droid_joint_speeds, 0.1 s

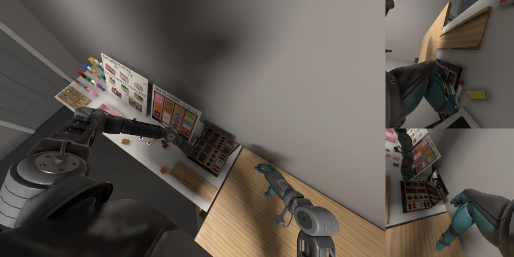R joints -16 43 -1 132 53 -68 -17, 379 -233 263, 0 1 -100, 70 71 1, 96, tips 15 -12 123, 21 106 124, 4 106 125, -13 107 122. L joints 26 52 -80 94 95 -21 -115, 356 151 29, 47 -17 -86, 41 91 5, 23, tips 17 -21 107, 17 -73 107, 6 -44 64, -10 -42 56. Torso joints 718. Base. Head 35 69. Camera 206 32 896, 30 21 -93, 57 -82 0

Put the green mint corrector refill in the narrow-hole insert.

[-0.01, 0.00, 0.01, 0.00, 0.00, 0.00, 0.00, 0.00, 0.000, 0.000, 0.000, 0.000, 0.000, 0.000, 0.000, 0.000, 0.000, 0.000, 0.000, 0.000, -0.22, -0.45, 0.28, -0.02, -2.22, 0.07, 2.24, 0.92, 0.000, 0.000, 0.000, 0.000, 0.000, 0.000, 0.000, -0.010, -0.016, 0.000, -0.016, -0.014, 0.000, 0.000, 0.000, 0.00, 0.00, 0.00]
